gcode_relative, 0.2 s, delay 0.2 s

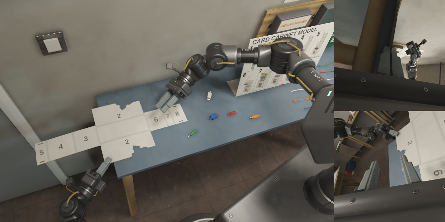R 562 -21 146, -16 90 -40, 80 -12 -59, 44. L 544 232 1, 45 -90 0, 0 0 100, 1. Camera 111 332 979, 42 -36 -83, -58 -82 6

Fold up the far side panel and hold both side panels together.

T1 G91 G1 X0.1 Y-0.3 Z0.0
T2 G91 G1 X-19.7 Y0.4 Z33.6 A0.1 B-0.4 C1.1 S0.0
